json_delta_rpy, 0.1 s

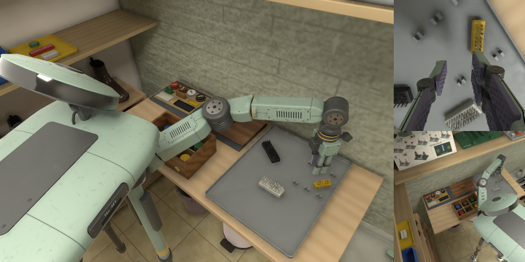R 516 -590 95, 0 0 -100, -85 -52 0, 32. Base. Camera -180 -502 864, 64 35 -69, 41 -91 -8

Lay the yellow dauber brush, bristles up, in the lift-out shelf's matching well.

{"base": {"forward": -6.4, "left": -10.4, "turn_left": 0.0}}
